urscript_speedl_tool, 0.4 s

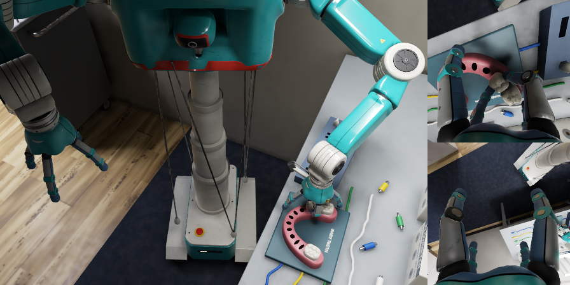R -309 583 444, 0 100 0, 100 0 -5, 126, tips 0 -73 123, 72 0 123, 0 72 123, -72 0 123. L 245 927 546, 1 100 0, -1 0 100, 22, tips 0 18 122, 75 0 122, 0 -17 122, -76 0 121. Base. Camera 988, -3 76 65, 100 3 0

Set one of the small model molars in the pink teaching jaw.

speedl(in_tool([0.000, 0.000, 0.000, 0.00, 0.00, 0.00]), a=5) # right
rq_move(0) # right
set_thumb([0.000, 0.000, 0.000]) # right
set_index([0.000, 0.000, 0.000]) # right
set_middle([0.000, 0.000, 0.000]) # right
set_ring([0.000, 0.000, 0.000]) # right
speedl(in_tool([-0.002, -0.001, 0.009, 0.00, 0.00, 0.00]), a=5) # left
rq_move(241) # left
set_thumb([0.000, 0.013, 0.007]) # left
set_index([0.000, 0.000, 0.000]) # left
set_middle([0.000, -0.016, 0.010]) # left
set_ring([0.000, 0.000, 0.003]) # left
set_base([0.000, 0.000, 0.000])
